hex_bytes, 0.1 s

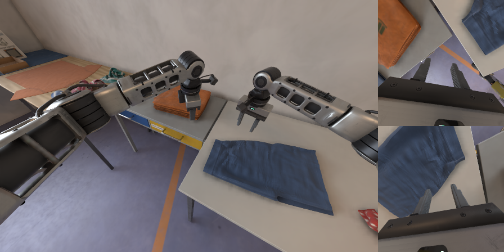R 242 398 388, 0 100 0, -76 0 65, 47. L 9 349 421, 2 98 20, 17 20 -97, 50. Base. Head 0 46. Camera 1353, 0 72 70, 100 0 0

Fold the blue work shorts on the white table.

8258388237FF8017C48827FC8A68337E67E871C8C0800800800800800
